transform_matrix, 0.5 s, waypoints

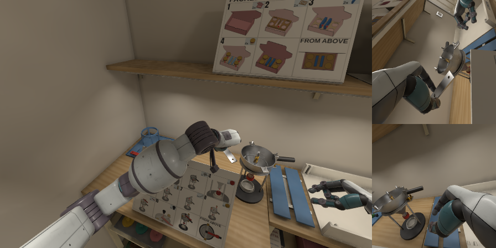R 518 -446 175, 27 71 -65, 93 -36 0, 10, tips 21 37 153, 23 80 154, 8 54 93. L 668 -109 261, 59 2 -81, -39 88 -27, 10, tips 22 -36 154, 24 -78 155, 9 -55 81. Base. Camera 139 9 696, 85 9 -52, 10 -99 0
right matrix: 0.236 0.933 0.273 0.518 0.603 -0.361 0.712 -0.446 0.762 -0.004 -0.647 0.175; gripper: 0.010; thumb: 0.021 0.037 0.153; index: 0.023 0.080 0.154; middle: 0.008 0.054 0.093
left matrix: -0.708 -0.386 0.591 0.668 -0.469 0.883 0.015 -0.109 -0.528 -0.266 -0.806 0.261; gripper: 0.010; thumb: 0.022 -0.036 0.154; index: 0.024 -0.078 0.155; middle: 0.009 -0.055 0.081
base: 0.000 0.000 0.000

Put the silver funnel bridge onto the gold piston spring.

right matrix: 0.237 0.933 0.273 0.517 0.602 -0.361 0.712 -0.446 0.762 -0.004 -0.647 0.175; thumb: 0.021 0.036 0.153
left matrix: -0.795 -0.102 0.598 0.639 -0.217 0.968 -0.123 -0.220 -0.566 -0.228 -0.792 0.289; gripper: 0.000; thumb: 0.023 -0.042 0.152; index: 0.024 -0.072 0.154
